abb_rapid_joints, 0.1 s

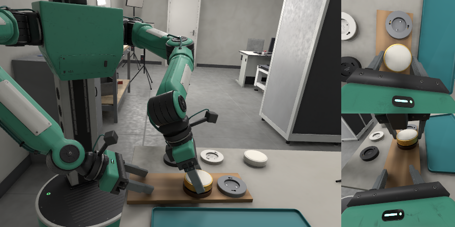R joints 95 24 -140 77 -132 -28 44, 709 -55 26, 28 84 -47, 95 -32 0, 60. L joints 84 -1 -104 45 -111 81 -77, 793 55 47, 28 35 -90, 79 -62 0, 74. Torso joints 606. Camera 1137 -317 418, -74 57 -37, 59 80 6
T_ROB_R: MoveAbsJ [94.8,23.7,-139.8,77.5,-132.0,-27.7,44.5], vmax, fine, tool0;
T_ROB_R: g_MoveTo 59.8;
T_ROB_L: MoveAbsJ [84.2,-0.5,-103.7,45.2,-111.0,80.8,-76.9], vmax, fine, tool0;
T_ROB_L: g_MoveTo 73.8;
Set_torso [605.9];

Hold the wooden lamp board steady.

T_ROB_R: MoveAbsJ [94.5,22.9,-140.7,77.0,-132.2,-26.9,45.0], vmax, fine, tool0;
T_ROB_L: MoveAbsJ [84.1,-0.6,-103.7,44.9,-111.0,80.7,-77.1], vmax, fine, tool0;
T_ROB_L: g_MoveTo 68.4;
Set_torso [605.1];
